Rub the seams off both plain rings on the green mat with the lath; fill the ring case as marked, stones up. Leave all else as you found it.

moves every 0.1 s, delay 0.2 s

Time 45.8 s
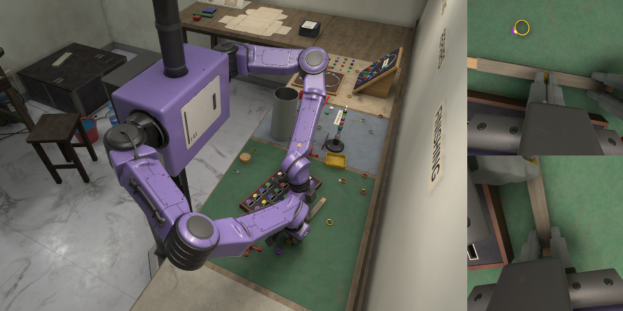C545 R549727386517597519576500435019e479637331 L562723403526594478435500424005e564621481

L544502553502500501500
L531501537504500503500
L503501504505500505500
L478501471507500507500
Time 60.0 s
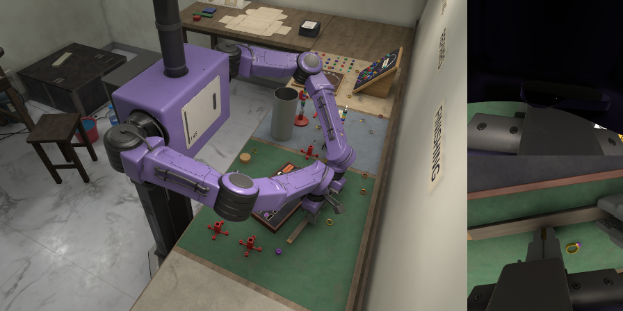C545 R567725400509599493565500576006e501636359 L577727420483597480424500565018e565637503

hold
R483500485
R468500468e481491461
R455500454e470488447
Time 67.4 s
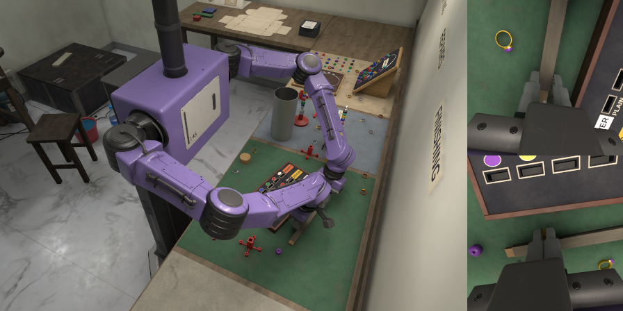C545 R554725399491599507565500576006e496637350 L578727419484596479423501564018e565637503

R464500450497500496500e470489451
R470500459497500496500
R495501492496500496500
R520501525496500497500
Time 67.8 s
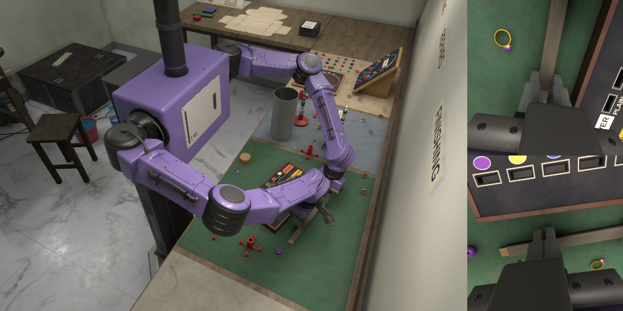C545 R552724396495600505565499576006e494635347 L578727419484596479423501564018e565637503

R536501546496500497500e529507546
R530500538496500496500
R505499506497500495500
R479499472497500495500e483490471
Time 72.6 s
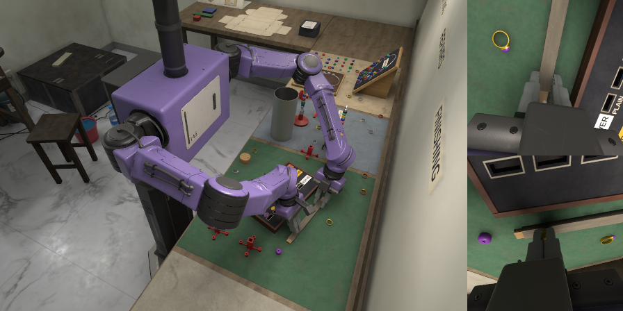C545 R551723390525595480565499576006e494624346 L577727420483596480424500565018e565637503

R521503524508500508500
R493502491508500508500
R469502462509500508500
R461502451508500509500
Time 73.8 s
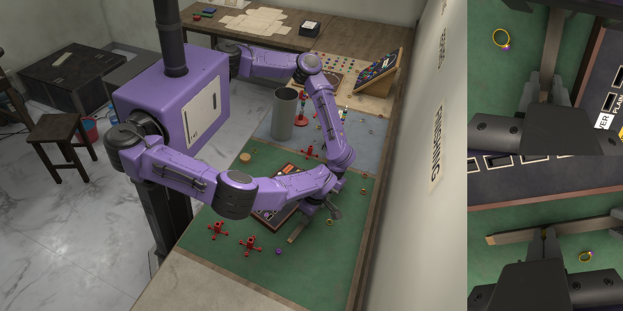C545 R561723401494600503565501576006e501632357 L578727420483597480424500565018e565637503

R480501475507500509500
R509501509507500510500
R532501537507500510500
R540501547507500508500
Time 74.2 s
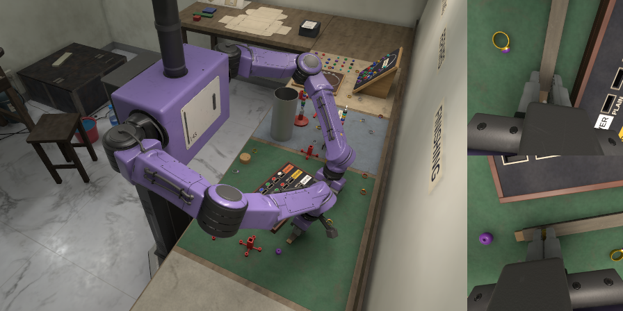C545 R552723389486598513565499576006e494631346 L577727419483597480424500565018e565637503

R519501524506500506500
R491501490504500503500
R468501461503500502500
R458501449
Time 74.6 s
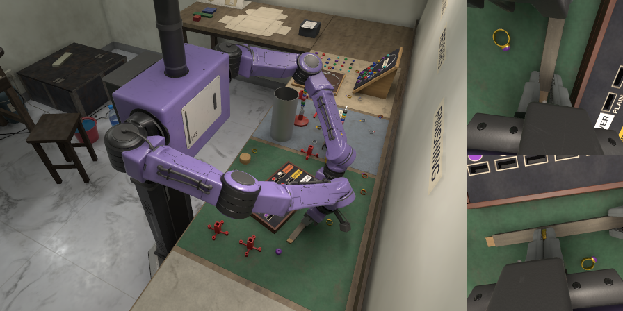C545 R561723400475595520565501576006e502638362 L578727420483597480424500565018e565637503

R466501460
R480501477
R492501491499500501500
hold
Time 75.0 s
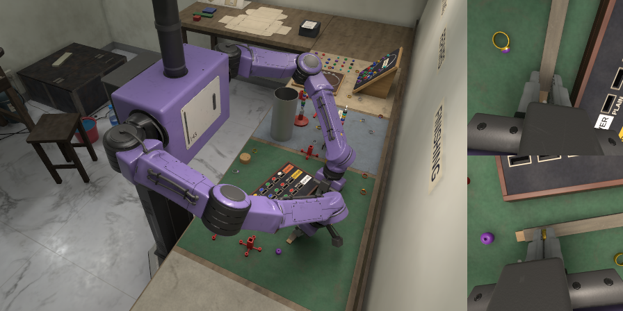C545 R551723388475594523565499576006e495634348 L577727419483596480424500565018e565637503

hold
R499501499
R499499499 L501500501500500500524
R499496500
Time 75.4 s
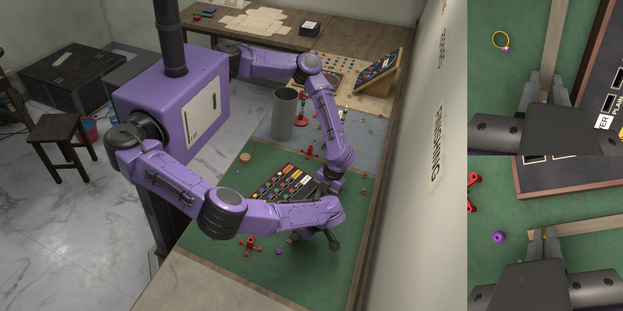C545 R549723386474594523565500576006e494634346 L577727420483596480424500565018e565637503

R500489500 L500497500
R500478500e495489493 L499492500
R500471500501501499500 L499483500
R499468501503502498500 L499473500500499500500
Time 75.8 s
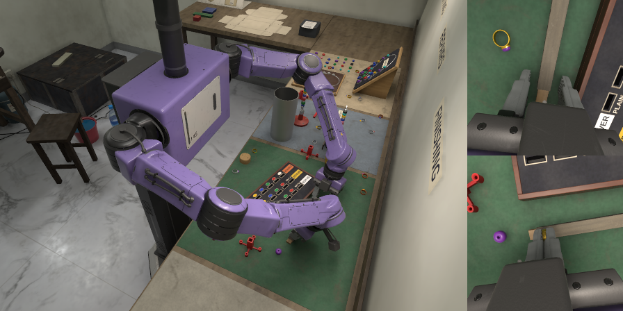C545 R549722386474594522565500576006e494633345 L578727420483596480424500565042e565637503

R498469504506503497500 L498465499499496501500
R498472506510506496500 L496462498498491504500e500484513
R497474508513508494500 L493463498496484508500e498488519
R497474509516509493500 L488465496494475514500
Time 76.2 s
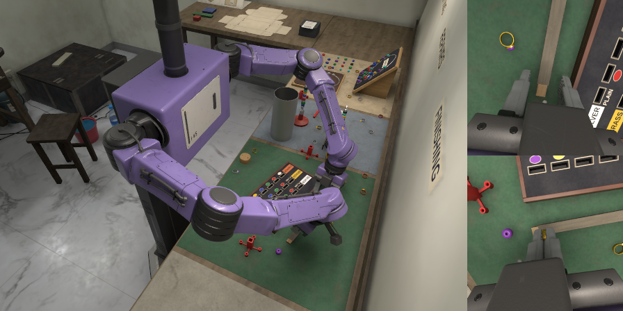C545 R549712386476594525566497575006e491628341 L577720420483596479423500564042e565633505

R496473509517510492500 L484466495492467520500
R496472509518510492500 L482465494491462524500
R496472509518510493500 L481464495491460528500
R496472509518510493500 L481464495492461531500e490499531
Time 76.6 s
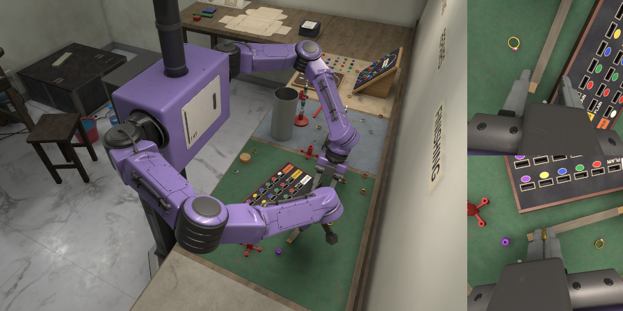C545 R548704389486590542572480566006e483626333 L574708419477592469410493543042e564629512

R496471509518510493500 L481463495494462534500e490501528
R496471509518510493500 L481464494495464536500
R497471509518510493500 L481462494496467538500
R496471508519510493500 L481462495496469540500
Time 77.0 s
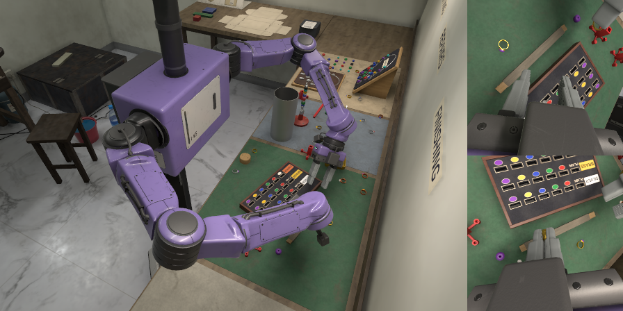C545 R547694392500580560577461551006e473627326 L568696417467579448407463502042e562628522

R496470508519509493500 L481462496497471541500
R496470507519509493500 L481463496498473543500
R496470508519509493500 L482462496498476545500
R496470507519509493500 L482462496499479546500
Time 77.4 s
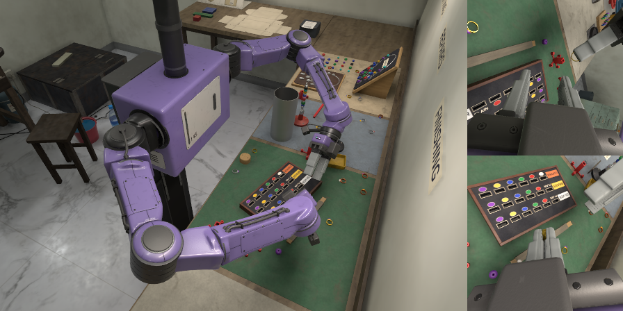C545 R545685395514565575578446533006e463630321 L561683415459560431437427474042e558628530

R496470507519509494500 L482462497499482547500
R496469506519509494500e474517496 L482461497500484548500e491508513
R496469506519509494500 L483462498500487548500
R496469506519509493500 L483463498500490548500
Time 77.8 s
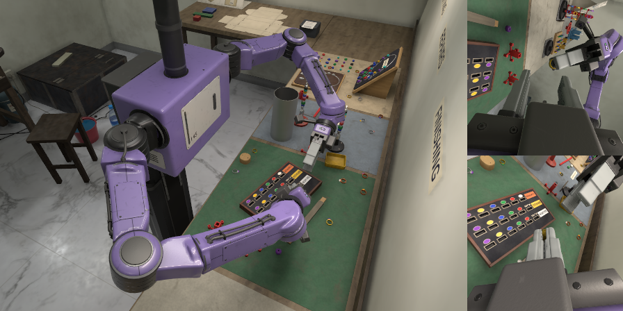C545 R544675397527546584575435512006e454633318 L555671414454536419490407464042e555628535

R496470506520508493500 L485467498500493543500
R496470505520508493500 L488473498500496535500
R496471504519507494500 L490482495499498524500
R496474503516507495500 L491490491499499514500
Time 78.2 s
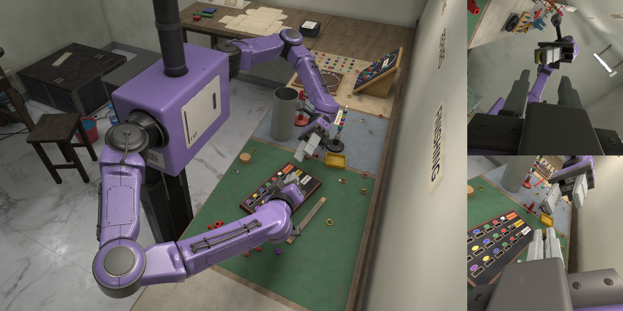C545 R543664399538525589570429490006e445639317 L550658413453511413544417465042e552630539

R497480503513505496500 L491495488
R498487502509503497500 L493498488
R499493501 L495499491
hold
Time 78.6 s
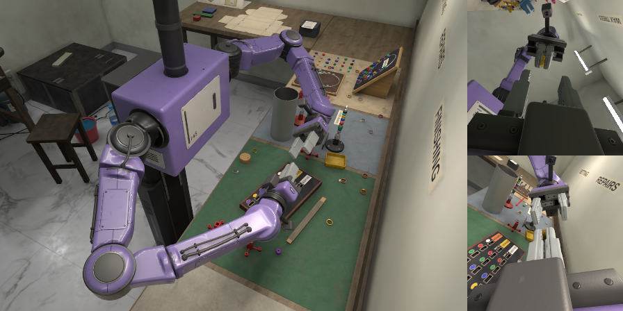C545 R542656400546505589564429471006e440643318 L547654411453501412562429467042e553631538

hold
hold
L499501498500500500478
L498502495
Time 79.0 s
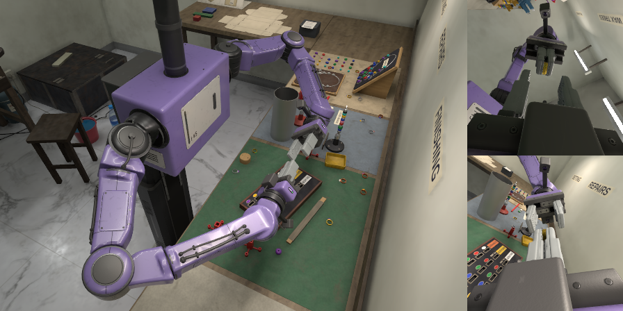C545 R541654401547501588563429467006e439645318 L545653409453500412562429467042e554632537

L496502490
L494501486
L492500484
L492500484
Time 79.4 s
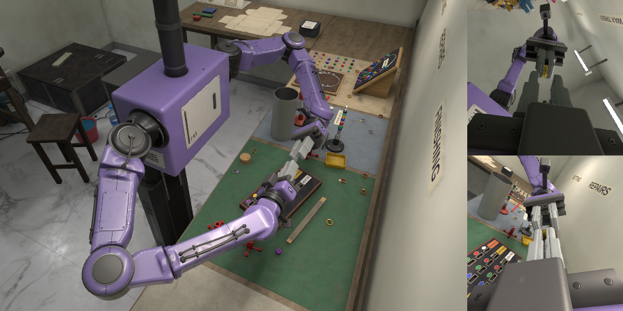C545 R541654401547501588563429467006e439645318 L545654407453500412562429467020e555632535

L494500489
L496500494
hold
L499500499
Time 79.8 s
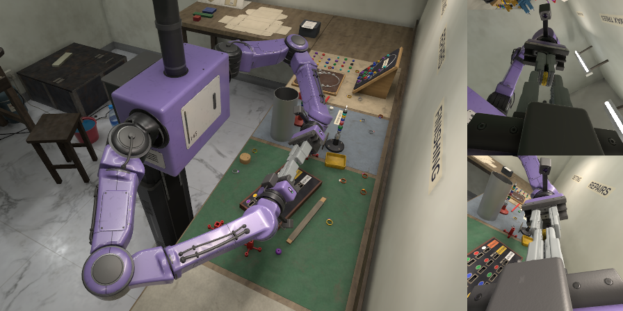C545 R541654401547501588563429467006e439645318 L542654402453500412562429467020e557633531

hold
L500500500500500500479
L500500500
hold
hold
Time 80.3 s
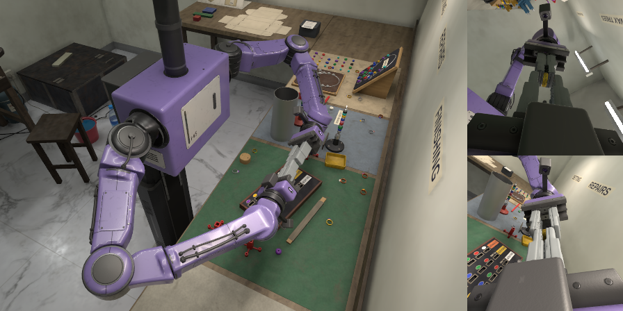C545 R541654401547501588563429467006e439645318 L542654402453500412562429467008e557633531

hold
hold
R500499500500501500515
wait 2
R499500500
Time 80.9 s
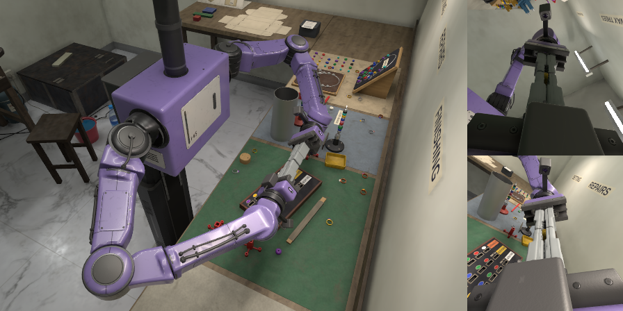C545 R541654401547501588563429467018e439645318 L542654402453500412562429467005e557633531

R498500497 L502500503
R495500492 L504500508
R494503487500500501500 L507502512501500499500
R494507483499500504500 L509505514501500496500
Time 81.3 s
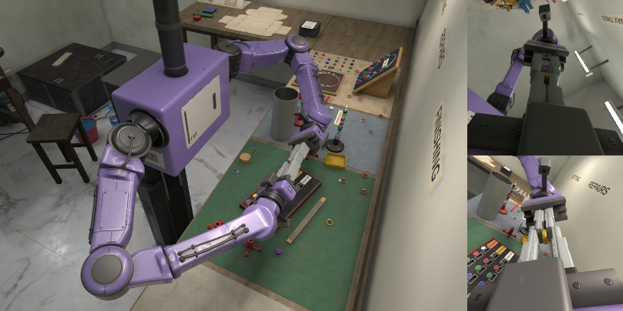C545 R541654401548501588562429467021e439644318 L542654402453500412562429467005e557633531

R500519483497500512500 L512515508503501489500
R508535483493501522500 L514529498506502480500
R517552483490504533517 L516543488510504471500
R523567481487507542500 L519555481512506463500e517489468
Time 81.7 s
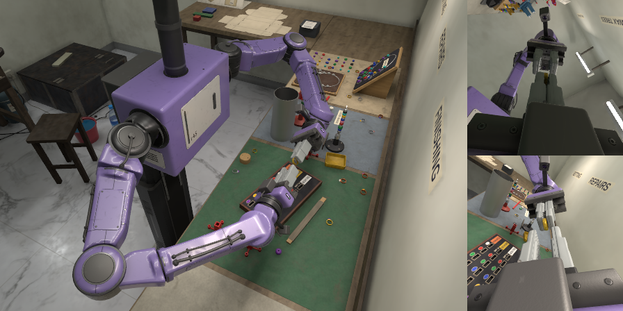C545 R539656396548504588566432467021e436643317 L545656406453503412559427466005e556632534

R526576479484511547500 L522562478514509458500
R526579478482515548500 L523566478515511456500
R525573478482517544500 L523564480516514457500
R521562481484518537500 L522559482516515460500
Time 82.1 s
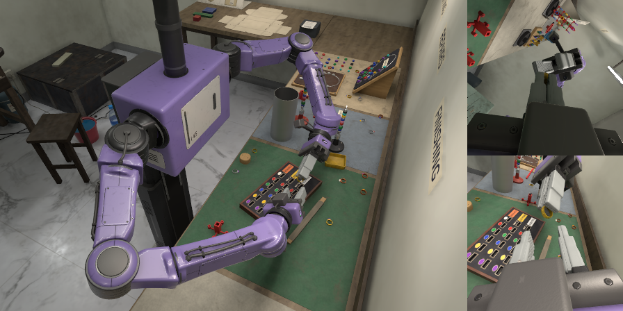C545 R546676390544534583587461470038e445636317 L550672401454531417526415454005e561629525

R517545489487515527500e544478514 L519548485513514468500
R514527500491510516500 L514534490510511477500
R512513509495505508500 L508520494506507486500
R511505516
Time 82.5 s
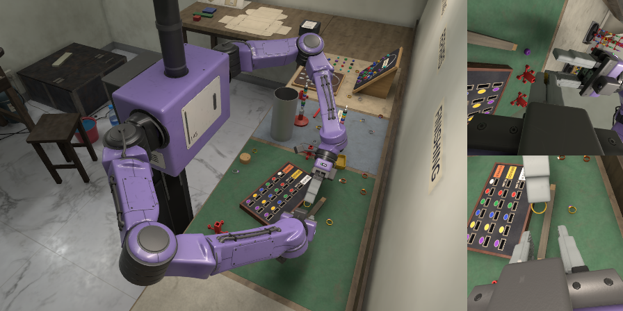C545 R553698384535566567590496457038e462627321 L558692394463563432479423440005e565621506

R509502517499501501500 L501504500
R506500513
R504500507
hold
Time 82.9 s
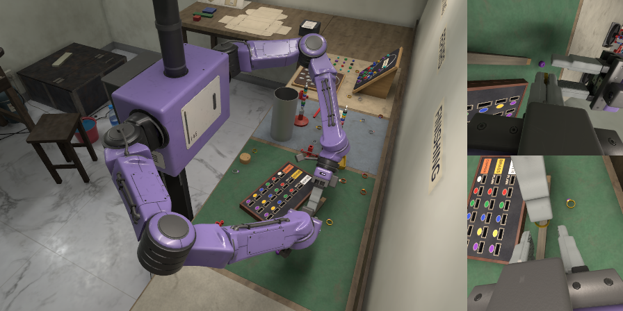C545 R557701388533571562588500453038e470625324 L560697393467571437466429438005e566619500

R500500501
hold
R499499501500500500463
R500499500
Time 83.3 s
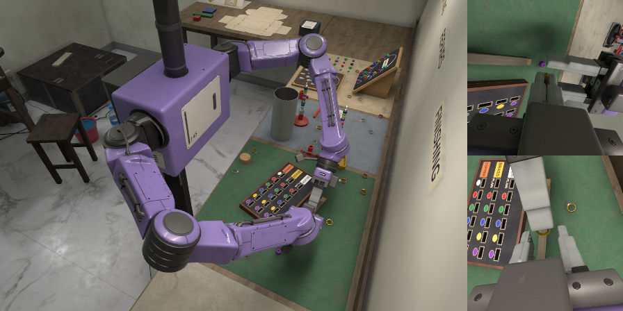C545 R558701390533571562588500453038e471625325 L560697393467571437466429438005e566619500

hold
hold
hold
hold
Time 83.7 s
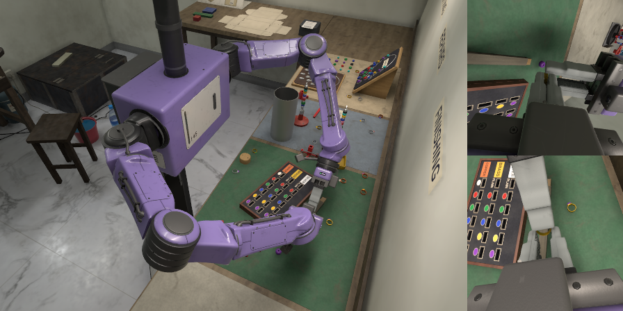C545 R558701390533571562588500453019e471625325 L560697393467571437466429438005e566619500

L499500500501500500515
hold
R500500500
hold
hold
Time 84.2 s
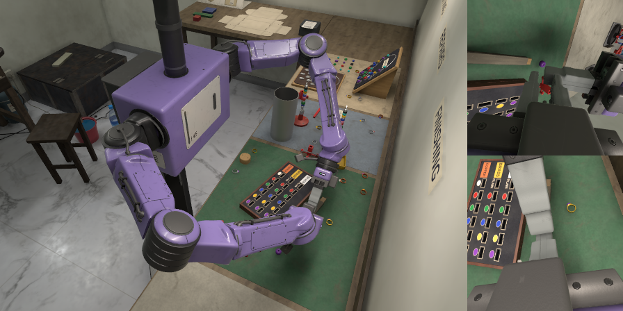C545 R558701390533571562588500453000e471625325 L559697393467571438466430437020e566619500

hold
hold
hold
hold
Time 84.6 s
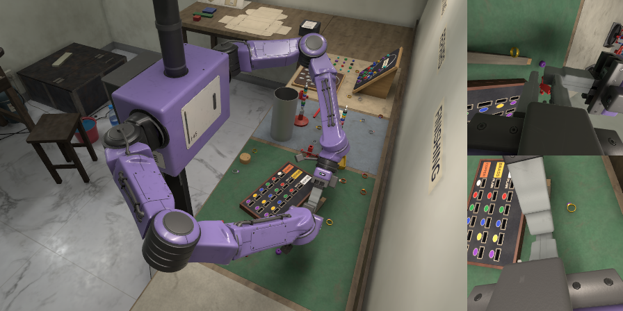C545 R558701390533571562588500453000e471625325 L559697393467571438466430437020e566619500

hold
hold
hold
hold
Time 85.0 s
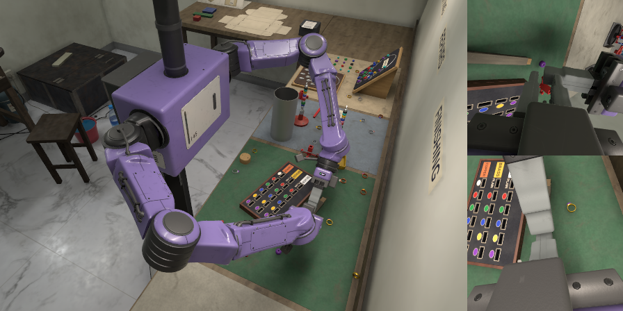C545 R558701390533571562588500453000e471625325 L559697393467571438466430437020e566619500

hold
hold
hold
hold
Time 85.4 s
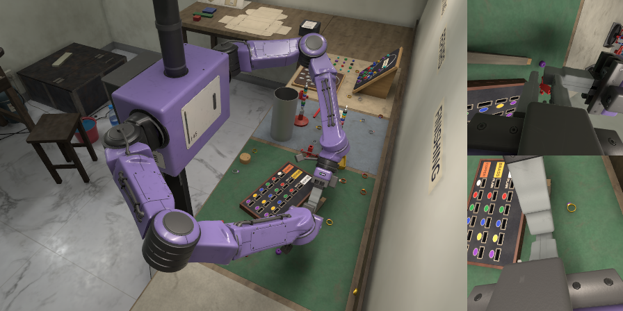C545 R558701390533571562588500453000e471625325 L559697393467571438466430437020e566619500

hold
hold
hold
hold
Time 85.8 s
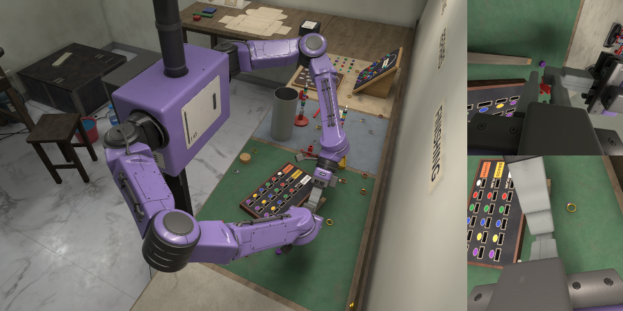C545 R558701390533571562588500453000e471625325 L559697393467571438466430437020e566619500

hold
hold
hold
hold
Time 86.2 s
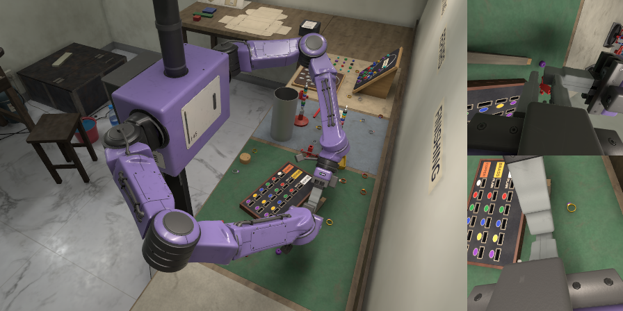C545 R558701390533571562588500453000e471625325 L559697393467571438466430437020e566619500

hold
hold
hold
hold
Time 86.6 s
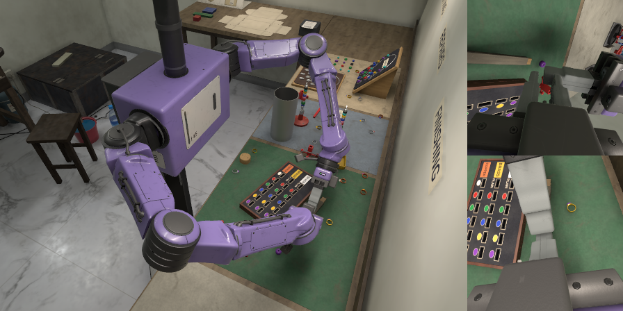C545 R558701390533571562588500453000e471625325 L559697393467571438466430437020e566619500

hold
hold
hold
hold
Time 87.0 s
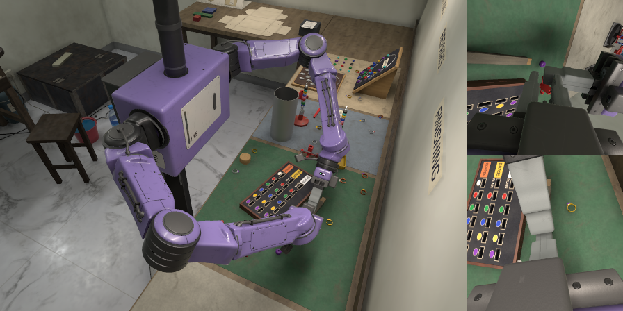C545 R558701390533571562588500453000e471625325 L559697393467571438466430437020e566619500

hold
hold
hold
hold
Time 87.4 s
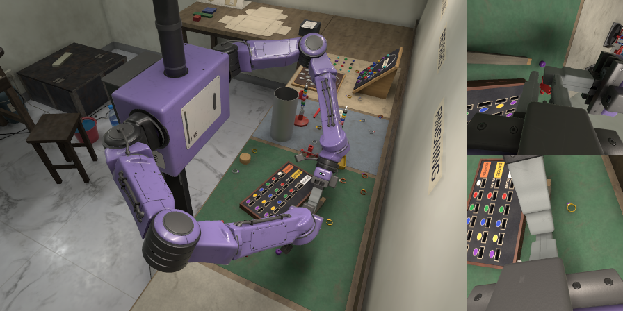C545 R558701390533571562588500453000e471625325 L559697393467571438466430437020e566619500

hold
hold
hold
hold
